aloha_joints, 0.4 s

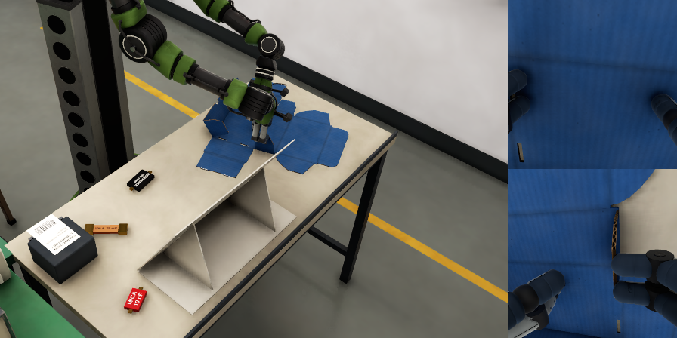R joints -1 18 58 55 -81 79, 556 -88 866, 0 25 -97, 1 -97 -25, 34, tips 0 -29 130, 12 22 127, -12 22 127. L joints -15 11 64 41 -68 92, 496 39 818, 1 0 -100, 2 -100 0, 101, tips 0 59 145, 12 -60 146, -12 -59 146. Torso joints 784. Base. Camera 941 -1392 2012, -22 69 -69, 93 35 5
[-0.264, 0.188, 1.122, 0.723, -1.183, 1.611, 0.80, 0.000, 0.059, 0.145, 0.012, -0.060, 0.146, -0.012, -0.059, 0.146, -0.019, 0.321, 1.009, 0.964, -1.422, 1.378, 0.27, 0.000, -0.029, 0.130, 0.012, 0.022, 0.127, -0.012, 0.022, 0.127, 0.784, 0.000, 0.000, 0.000]

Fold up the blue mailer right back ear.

[-0.264, 0.193, 1.079, 0.728, -1.170, 1.584, 0.78, 0.000, 0.058, 0.146, 0.012, -0.057, 0.147, -0.012, -0.057, 0.146, -0.062, 0.316, 0.914, 1.103, -1.307, 1.245, 0.32, 0.000, -0.029, 0.129, 0.012, 0.028, 0.132, -0.012, 0.029, 0.133, 0.783, 0.000, 0.000, 0.000]
